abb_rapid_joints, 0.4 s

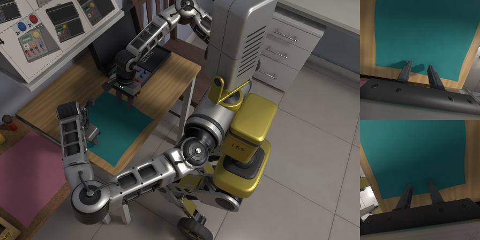R joints 113 5 -111 92 -64 62 -10, 402 72 33, 1 17 -99, 100 -5 0, 40. L joints 112 64 -111 109 -74 80 -51, 412 266 33, -1 -17 -99, -100 5 0, 40. Torso joints 234. Base. Camera -42 586 939, 20 -52 -83, -87 -48 9
T_ROB_R: MoveAbsJ [113.5,5.1,-111.2,91.5,-64.1,62.4,-9.9], vmax, fine, tool0;
T_ROB_R: g_MoveTo 39.9;
T_ROB_L: MoveAbsJ [111.7,64.3,-110.6,108.9,-73.9,79.8,-51.2], vmax, fine, tool0;
T_ROB_L: g_MoveTo 40.3;
Set_torso [233.8];
Set_base [0.0,0.0,0.0];

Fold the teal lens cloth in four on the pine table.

T_ROB_R: MoveAbsJ [111.5,4.6,-112.8,91.7,-66.0,60.3,-9.3], vmax, fine, tool0;
T_ROB_L: MoveAbsJ [111.0,64.1,-113.8,109.5,-75.4,76.1,-50.9], vmax, fine, tool0;
Set_base [0.1,0.0,0.0];
